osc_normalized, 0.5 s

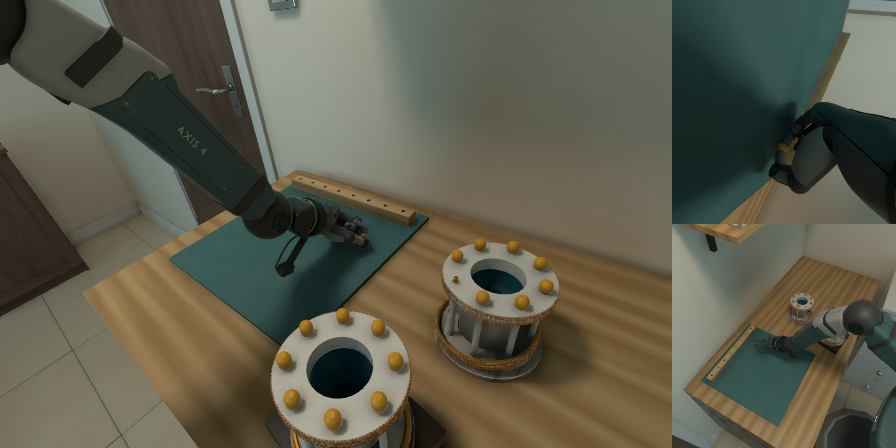R 742 57 14, 66 -51 -55, 50 85 -17, 3, tips 18 33 106, 18 58 108, 7 44 69. Base. Camera 403 -362 425, 44 70 -57, 79 -61 -13

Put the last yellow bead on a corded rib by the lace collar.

[0.000, 0.000, 0.000, 0.000, 0.000, 0.000, 0.86, -0.001, -0.032, 0.010, -0.002, 0.036, 0.007, 0.000, 0.000, 0.000, 0.000, 0.000, 0.000]
